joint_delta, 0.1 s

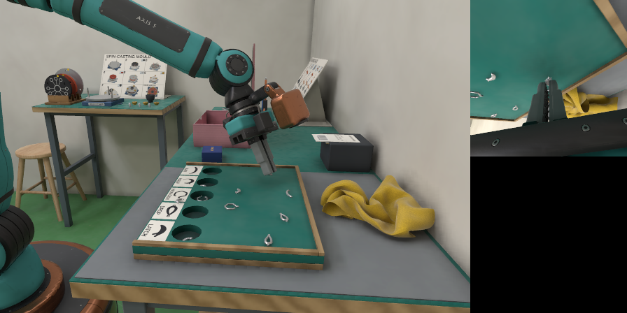R joints -28 2 114 -31 47 66, 683 233 59, 48 -17 -86, 34 94 0, 4. Camera 870 -389 303, -37 87 -32, 92 40 1

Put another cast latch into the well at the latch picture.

R501499499501502498501
